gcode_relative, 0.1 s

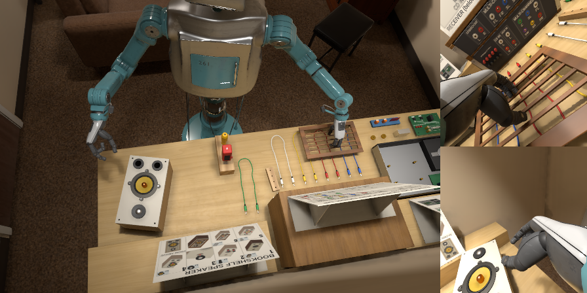R 498 -391 1127, 55 54 -64, 70 -71 0, 20, tips 15 22 124, 16 71 125, 6 43 74. L 241 616 858, 0 0 -100, -98 -21 0, 45, tips 15 -16 124, 24 -76 125, 6 -76 124. Base. Camera 896 27 2238, -38 1 -92, -6 100 4

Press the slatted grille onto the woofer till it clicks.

T1 G91 G1 X0.0 Y0.0 Z0.0 A0.0 B0.0 C0.0 S19.8
T2 G91 G1 X0.2 Y0.0 Z2.6 A0.0 B0.0 C0.0 S29.7
